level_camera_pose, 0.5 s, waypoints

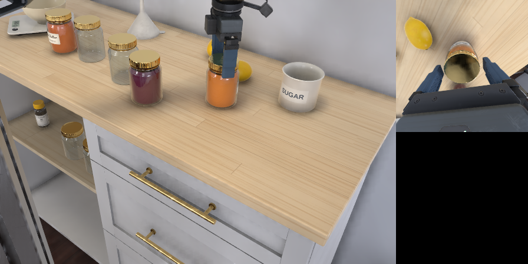R 72 413 836, -1 100 0, 20 0 -98, 94. Camera 524, 2 60 80, 100 -3 0
R518603459499600500520500402094

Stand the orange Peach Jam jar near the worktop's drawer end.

R518603459500600500520500402033
